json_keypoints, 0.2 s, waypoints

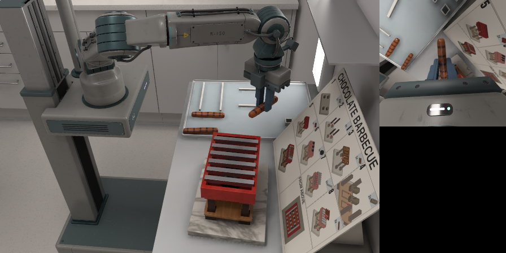R 595 -225 1052, 0 0 -100, 76 -65 0, 17. Base. Camera 521 -1031 1637, -12 76 -63, 99 12 -5
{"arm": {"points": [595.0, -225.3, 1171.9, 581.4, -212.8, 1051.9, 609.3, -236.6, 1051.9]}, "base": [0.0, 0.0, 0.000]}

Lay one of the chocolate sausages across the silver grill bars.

{"arm": {"points": [575.8, -312.8, 1184.9, 566.9, -308.3, 1064.9, 585.3, -316.3, 1064.9]}, "base": [0.0, -0.1, 0.000]}
